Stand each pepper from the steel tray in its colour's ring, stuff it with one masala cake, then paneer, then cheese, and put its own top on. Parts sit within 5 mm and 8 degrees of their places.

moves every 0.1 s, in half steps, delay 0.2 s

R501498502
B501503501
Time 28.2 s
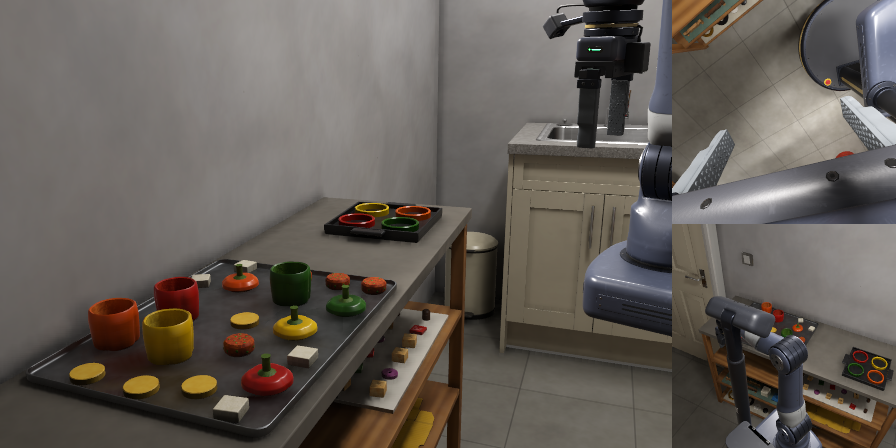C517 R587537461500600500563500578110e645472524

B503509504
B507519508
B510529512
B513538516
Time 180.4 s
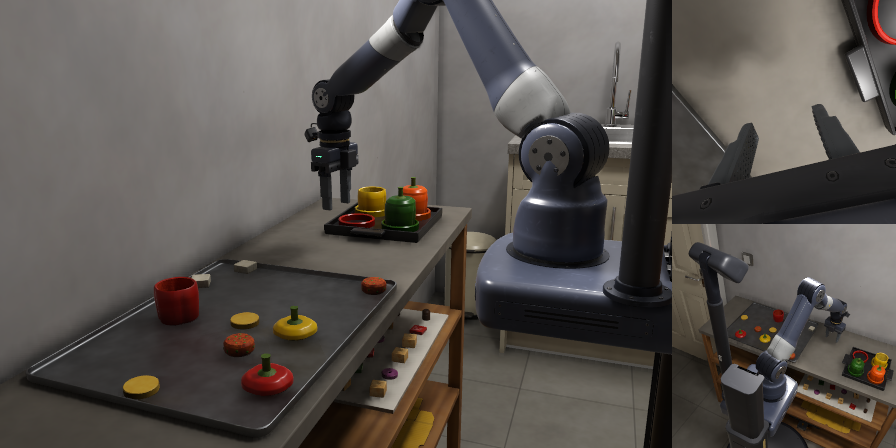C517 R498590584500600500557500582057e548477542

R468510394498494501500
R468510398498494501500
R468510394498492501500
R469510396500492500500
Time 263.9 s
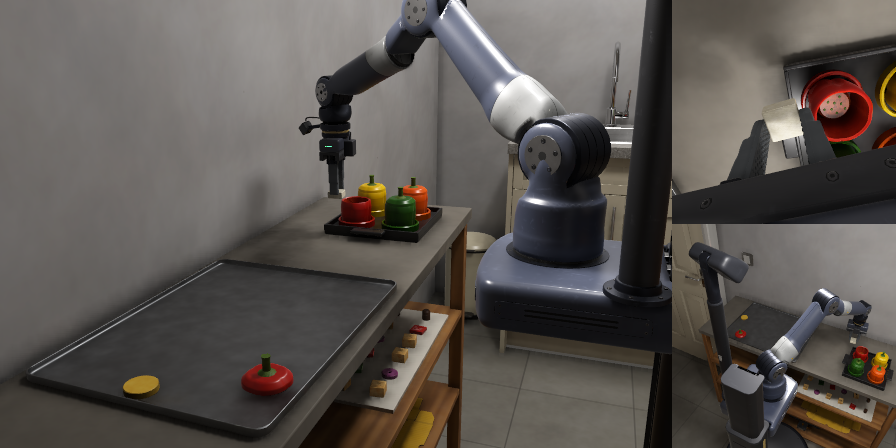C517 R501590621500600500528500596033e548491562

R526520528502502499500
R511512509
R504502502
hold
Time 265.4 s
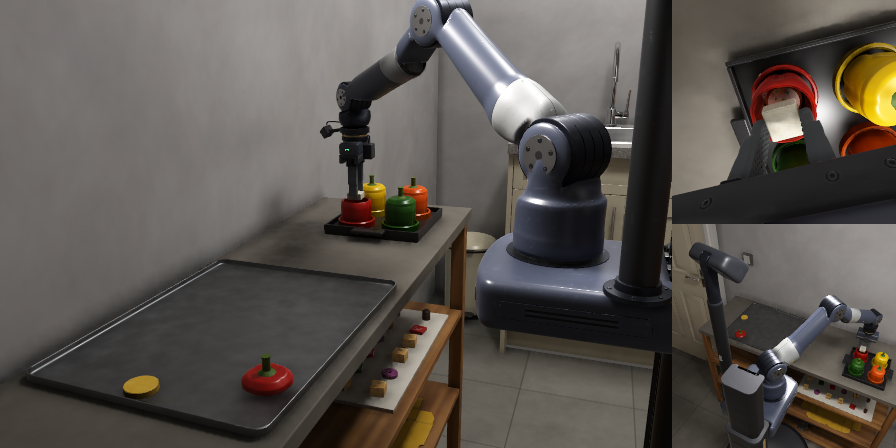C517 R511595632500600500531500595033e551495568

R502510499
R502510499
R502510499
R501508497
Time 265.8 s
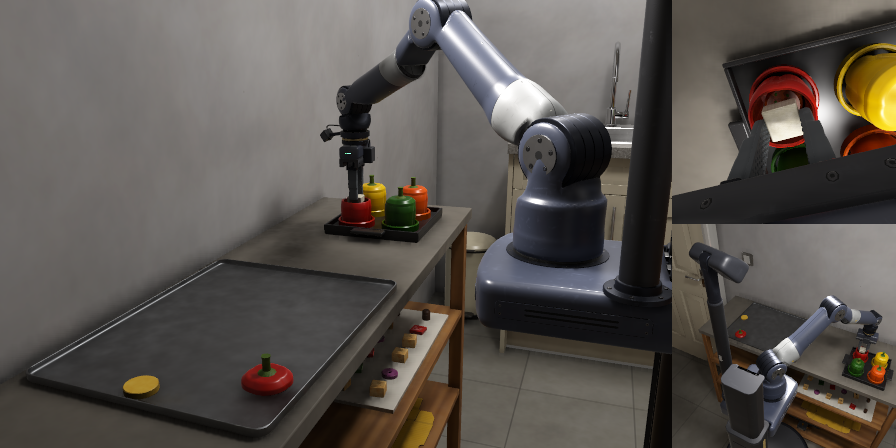C517 R511597632500600500531500595033e551496569

R501508497
R500510500
R500510500
R502510499
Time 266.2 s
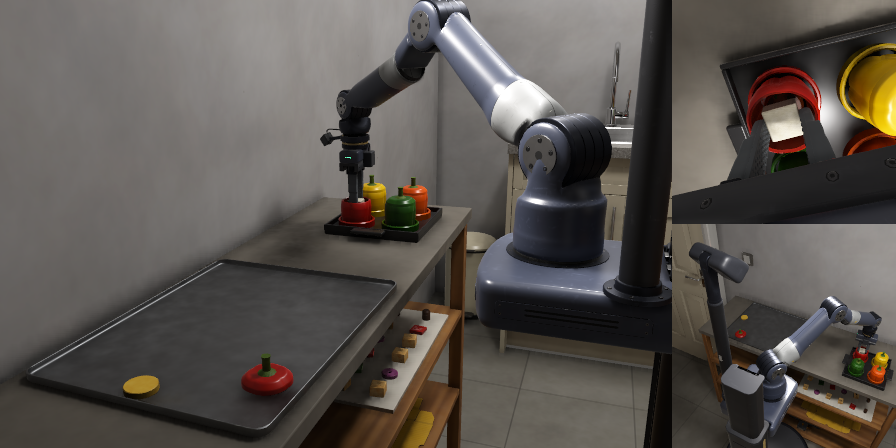C517 R511600632500600500531500595033e551497570

R503510498
R502510499
R502508499
R501510497
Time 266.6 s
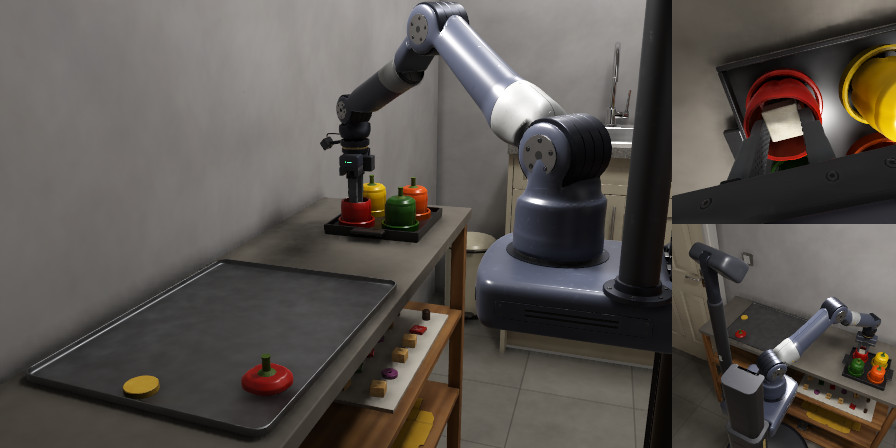C517 R511602632500600500531500595033e550499570

R502508499500500500503
hold
R502498499
hold
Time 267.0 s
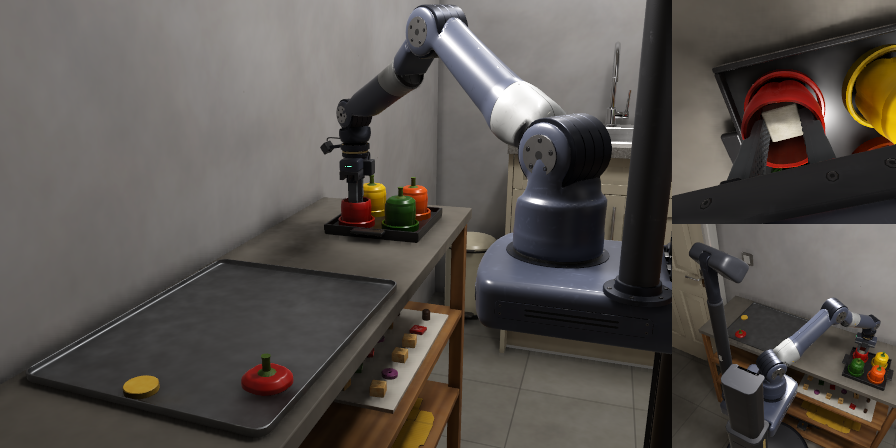C517 R511604632500600500531500595033e550500571

hold
hold
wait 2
R501480497
R501458497
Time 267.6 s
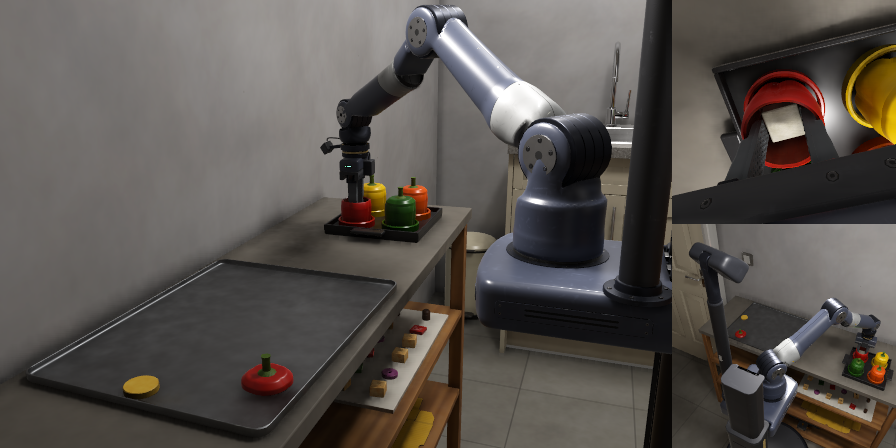C517 R511604632500600500531500595036e550500571

R501430497
R499416488
R484434455500496500500
R469464417500490500522
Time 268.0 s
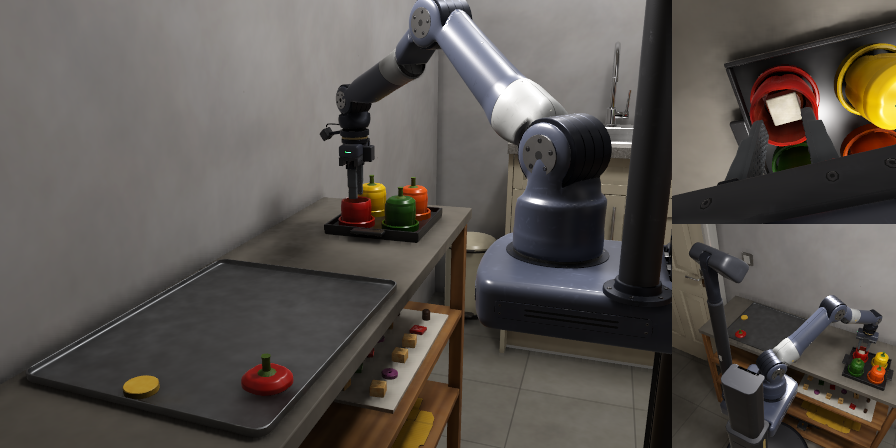C517 R511594632500600500532500595036e551496569

R462488403500486500500
R460494400500484500500
R461500401500484500500
R460502397500482500500
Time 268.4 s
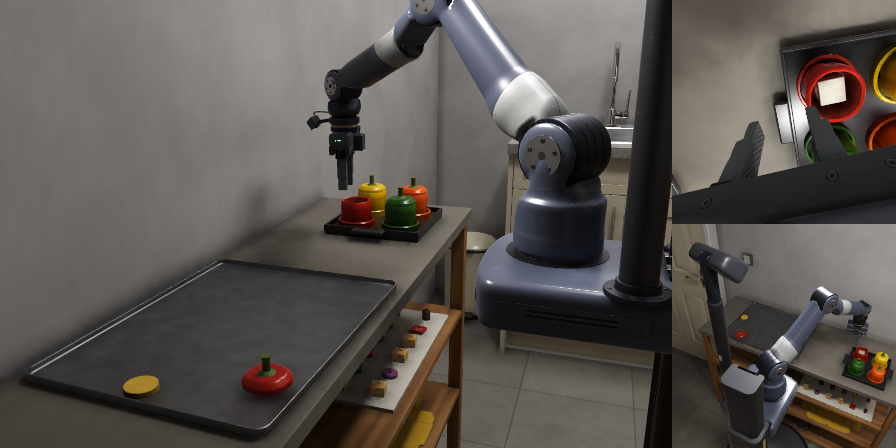C517 R504587614500600501524499597049e550486558

R461504398498480501500
R460504400498480501500
R460506400499478498500
R460508400499478498500
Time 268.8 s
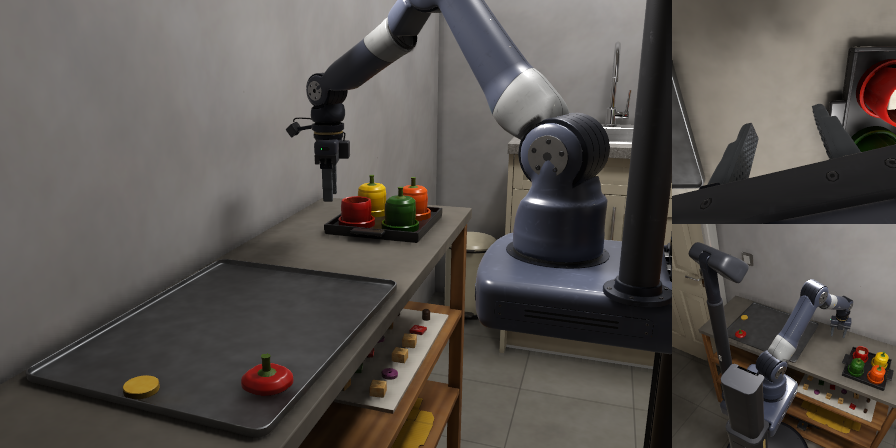C517 R495587592500600501510499600058e547480547

R461508401498478501500
R462506403498478501500
R462508400500478500500
R460510400500476500500
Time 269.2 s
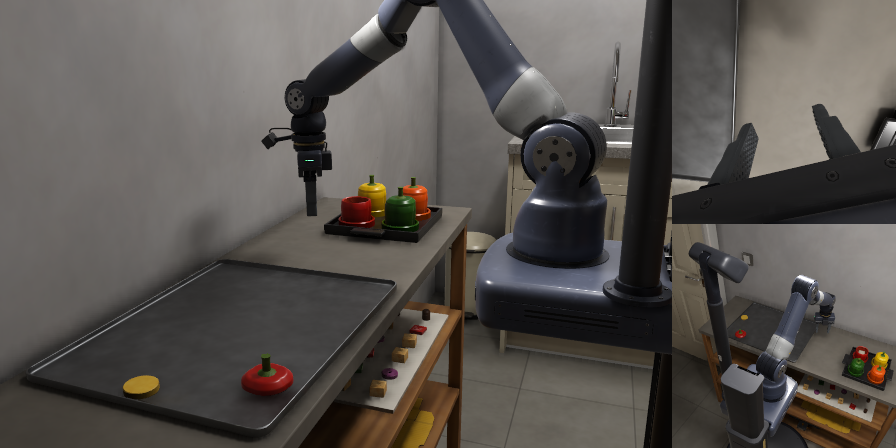C517 R485589571500600500493500600058e543478537

R461510401498476501500
R461510401498476501500
R460510400498476501500
R460510404500476500500
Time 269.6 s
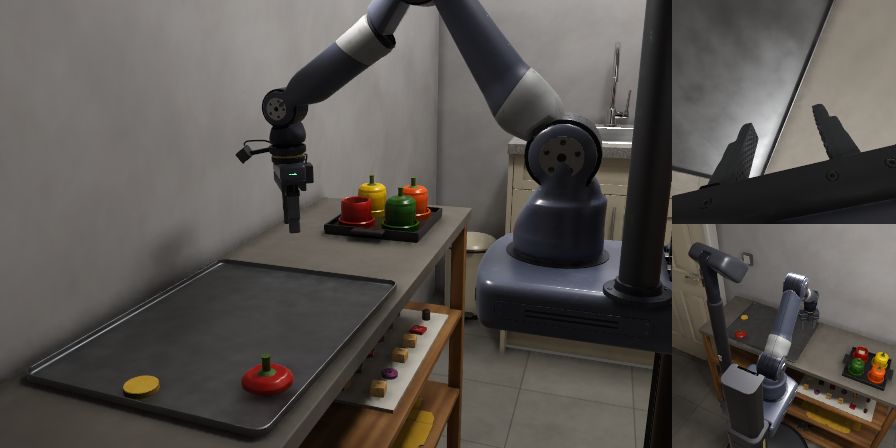C517 R476592549500600500475500597058e538478527

R462510403500474500500
R461512401498476501500
R462512403498476501500
R461512401498476501500
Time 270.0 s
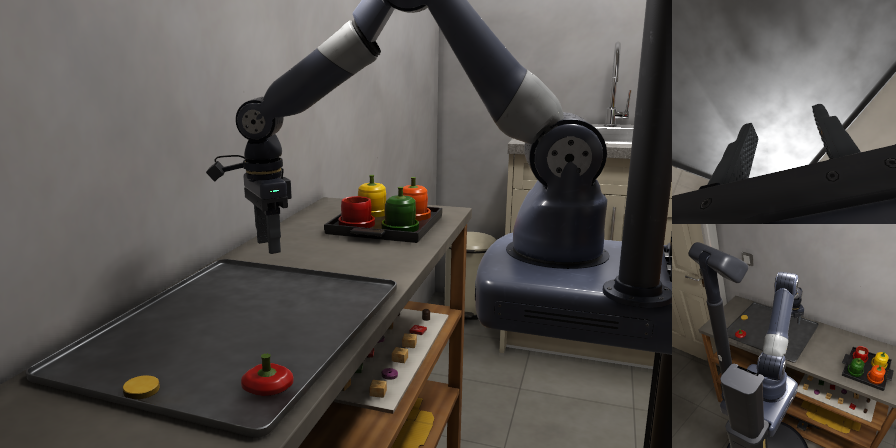C517 R467594527500600501458499591058e532480517

R461512401500476500500
R460512404500478500500
R461514401498478501500
R461514401498478501500
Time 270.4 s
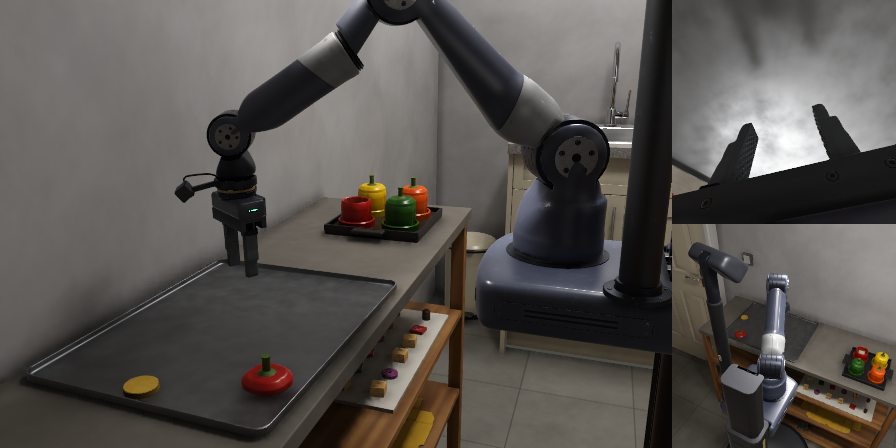C517 R458597505501600501442500581058e526485506

R462514403498478501500
R461514406498478501500
R461516406500480500500
R460518404500482500500
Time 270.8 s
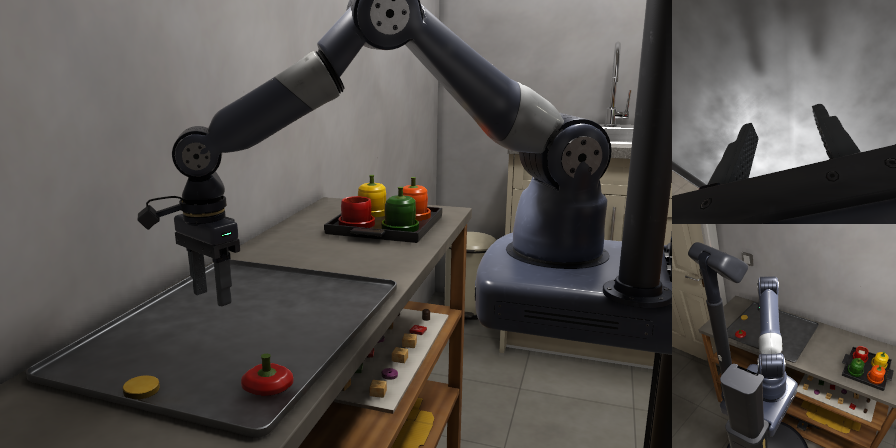C517 R448601483500600500429500570058e519494495

R462518403498482501500
R463520405498482501500
R463522409498484501500
R465526415499486503500
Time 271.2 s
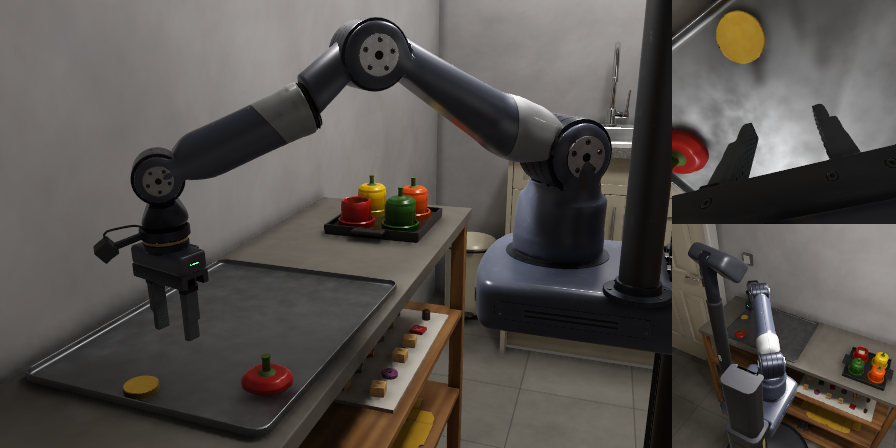C517 R439605462501600501420500560058e513507484

R475524437499492503500
R486520461498496501500
R494510484
hold
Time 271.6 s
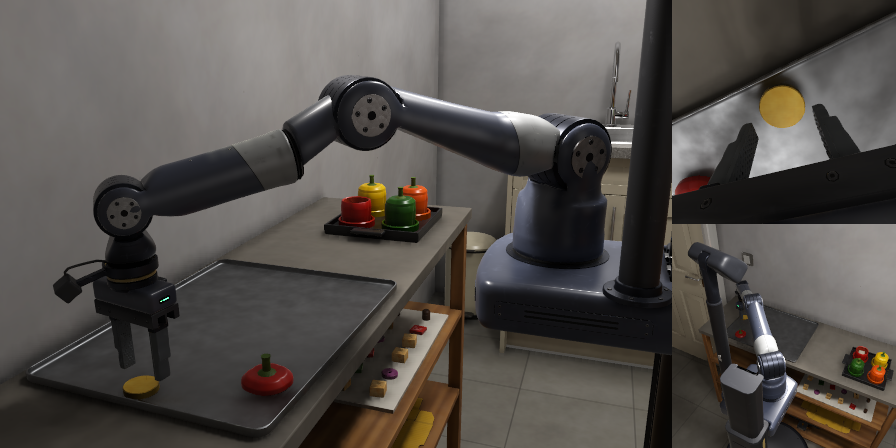C517 R432611446500600501415500553058e509526474

R501498502
hold
hold
hold
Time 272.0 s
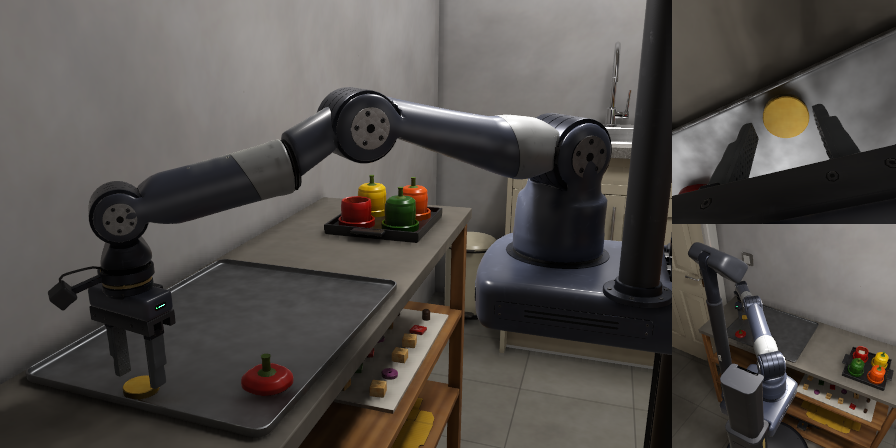C517 R432612445500600500415500552058e509530473

hold
hold
R502496503
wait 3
R504504502
R502512503
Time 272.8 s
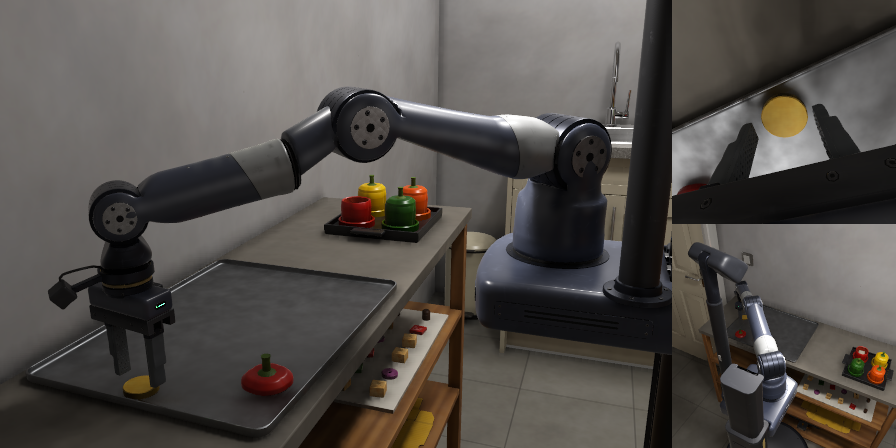C517 R432612445500600500415500552058e508530474

R501514502
R503512501
R503506501
hold
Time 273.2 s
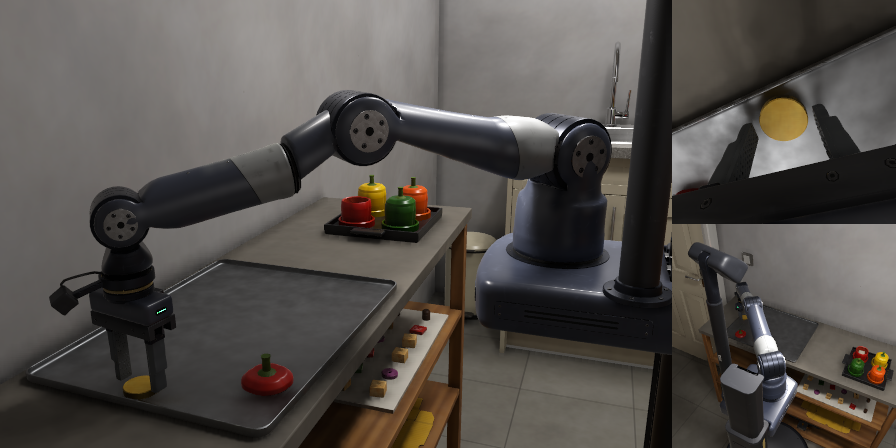C517 R432614445500600500415500552058e508532474

hold
R503496501500500500497
hold
R503498501500500500497
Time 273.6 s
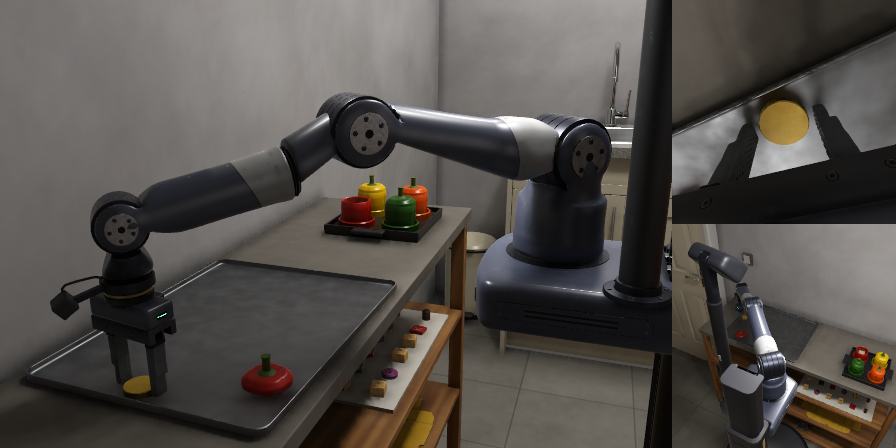C517 R432615445500600500415500552058e508532474

hold
R501498502500500500497
hold
R503498501500500500497
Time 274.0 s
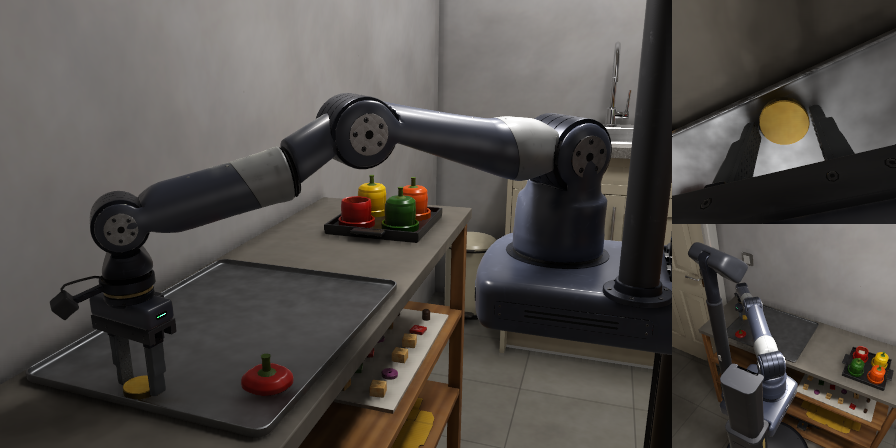C517 R432615445500600500415500552052e508532474

hold
R503498501501500502497
hold
hold
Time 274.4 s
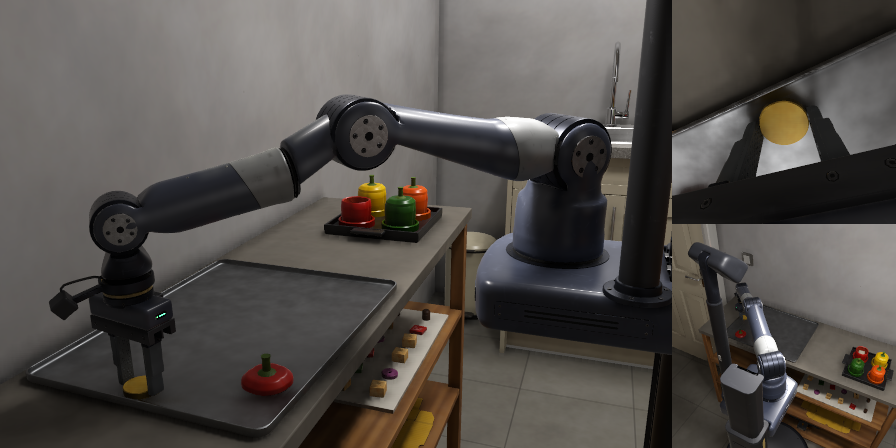C517 R432615445500600500415500552047e508533474

R504480502
R504458507
R513440527500502500500
R527438554500506500500
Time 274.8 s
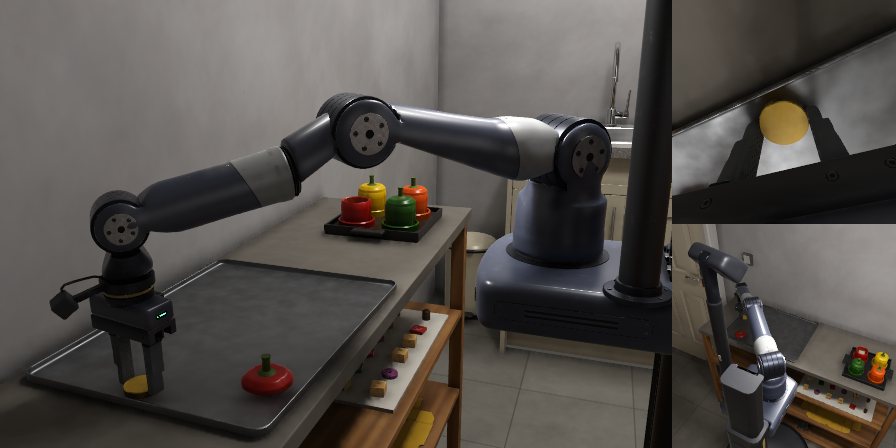C517 R432614445500600501415500552046e508531473

R536446579500510500500
R542460595500512500500
R545470600500514500500
R544476598500514500500
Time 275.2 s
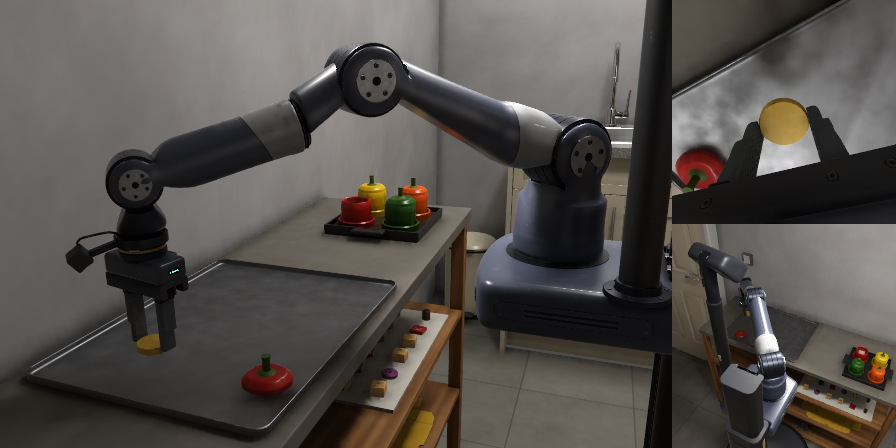C517 R436602456500600501417499556046e512513479

R544480603499516498500
R546482602499516498500
R546482602502516499500
R546484602502516499500
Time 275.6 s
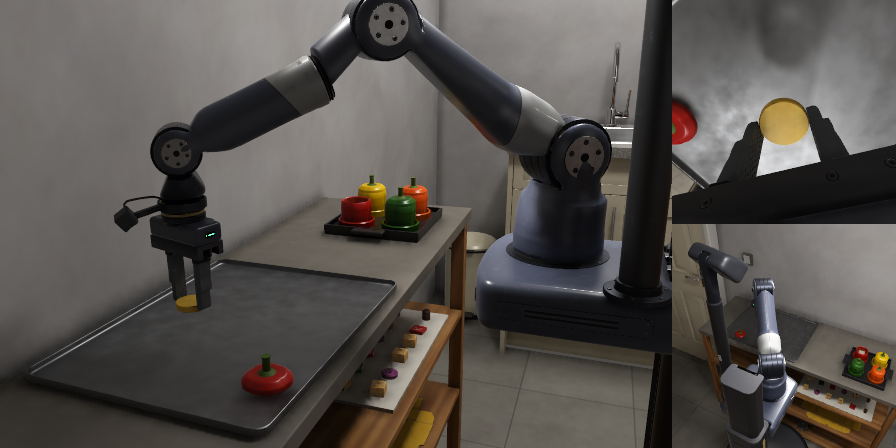C517 R445597477500600500424500565046e518496491

R543486601500518500500
R544488603500520500500
R546488602502518499500
R545490604502518499500
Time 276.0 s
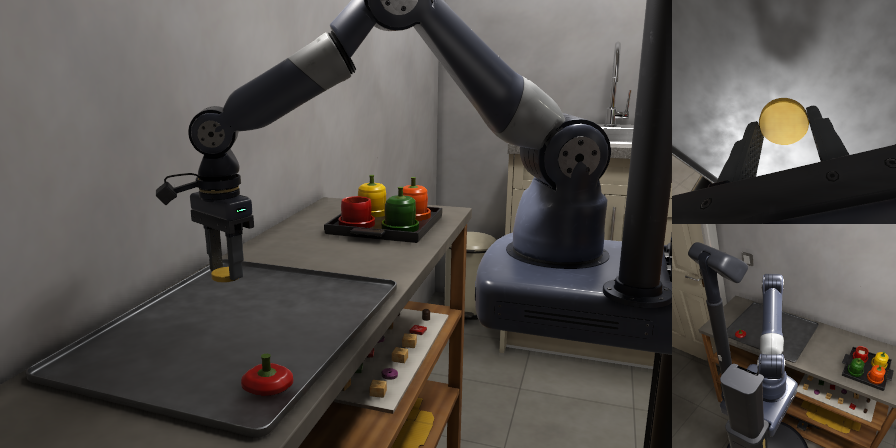C517 R455594499500600500433500574046e525486503

R544490603500520500500
R543490601500520500500
R546492602500520500500
R545492600500520500500
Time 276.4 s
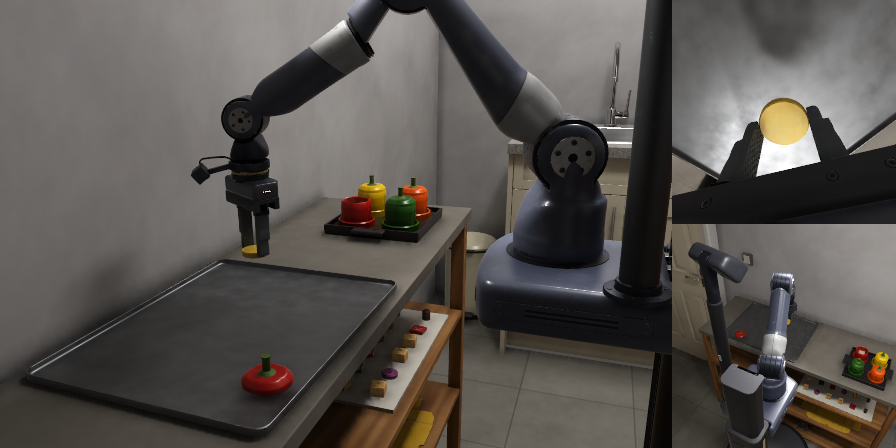C517 R464592522500600500444500583046e531481513

R543494601502518499500
R544494603502518499500
R543494601502520499500
R543494601501520502500
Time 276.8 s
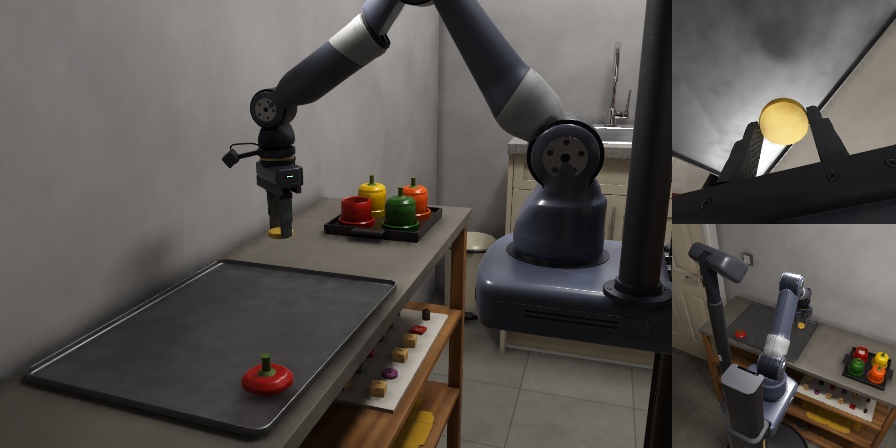C517 R474590544500600500457500590046e536478524

R544496603501520502500
R545496600500518500500
R545496600502518499500
R543498601502518499500
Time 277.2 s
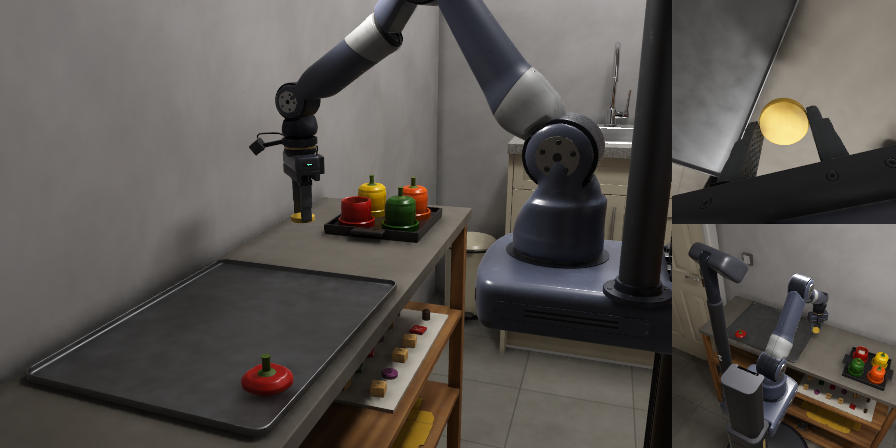C517 R483589567500600500471500596046e541477534

R544498603500518500500
R543498601500516500500
R544500598502516499500
R543502601502516499500
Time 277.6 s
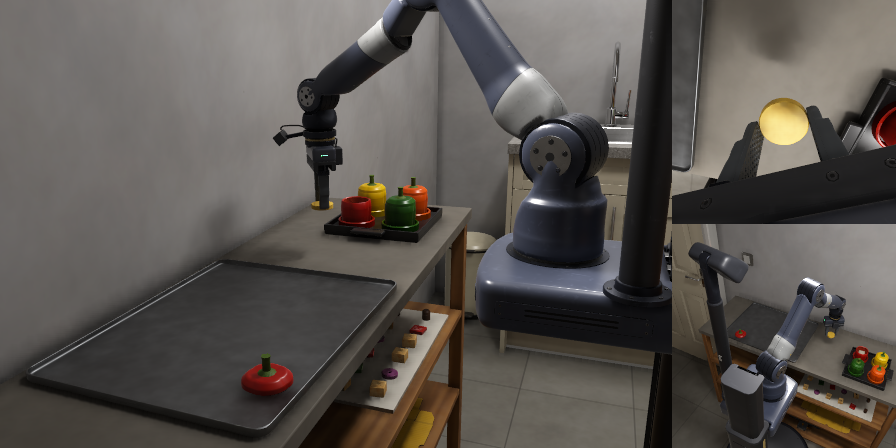C517 R493589589500600500484500599046e545480545

R543502601500514500500
R542504599501514502500
R542506599503514501500
R540510589502512499500
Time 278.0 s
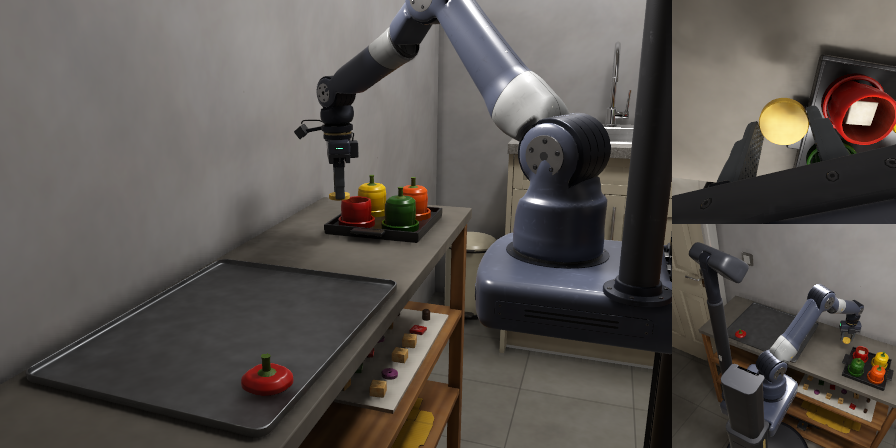C517 R502590611500600499496501600046e549485556

R528514563
R518518541
R508510516
R505502504
